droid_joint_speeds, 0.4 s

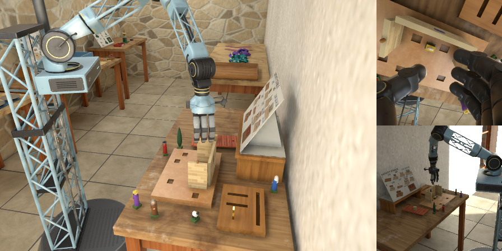R joints -11 59 -49 106 59 43 21, 649 -286 230, 0 -8 -100, 0 -100 8, 38, tips 0 -32 176, 30 29 178, 0 29 178, -30 30 178. Torso joints 748. Camera 485 -1308 789, 9 89 -45, 99 -11 -2

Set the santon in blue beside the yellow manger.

[0.43, -0.14, 0.31, -0.13, 0.32, -0.19, -0.84, 0.75, 0.000, 0.000, 0.000, 0.000, 0.000, 0.000, 0.000, 0.000, 0.000, 0.000, 0.000, 0.000, 0.002]
